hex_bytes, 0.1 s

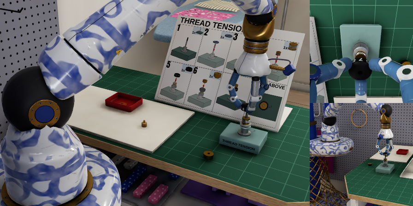R 257 432 931, 0 100 0, -86 0 -52, 29, tips 0 -24 146, 18 10 147, -20 11 147. Base. Camera 551, 1 42 91, 100 -2 0

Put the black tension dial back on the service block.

800800800800800800E61800800800800800800800800800800800800
